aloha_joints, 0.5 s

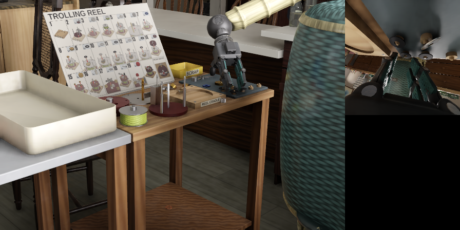R joints 132 52 38 116 -24 -78 68, 513 -208 46, -61 44 -66, -58 -82 0, 35. Torso joints 436. Camera -363 1101 473, 62 -71 -33, -75 -66 1
[2.310, 0.908, 0.657, 2.030, -0.413, -1.362, 1.179, 0.31, 0.436]

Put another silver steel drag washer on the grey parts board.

[2.350, 0.914, 0.657, 2.020, -0.345, -1.310, 1.258, 0.35, 0.436]
